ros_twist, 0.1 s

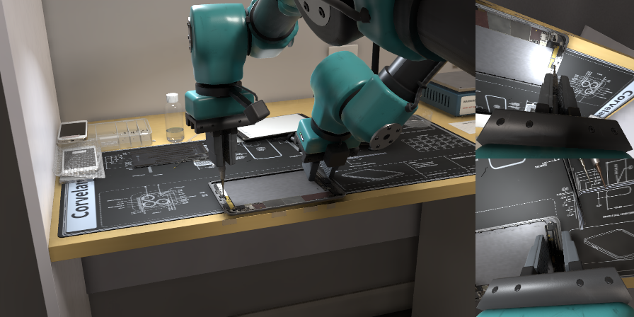R 809 -116 22, 45 -14 -88, -29 -96 0, 24. L 829 65 81, 0 0 -100, 16 99 0, 10. Camera 123 465 393, 80 -48 -37, -53 -85 -4

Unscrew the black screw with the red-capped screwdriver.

right_twist: {linear: {x: 0.000, y: -0.001, z: 0.000}, angular: {x: 0.00, y: 0.00, z: 0.00}}
right_gripper: {position: 0.000}
left_twist: {linear: {x: 0.000, y: -0.001, z: 0.000}, angular: {x: 0.00, y: 0.00, z: 0.00}}
left_gripper: {position: 0.000}
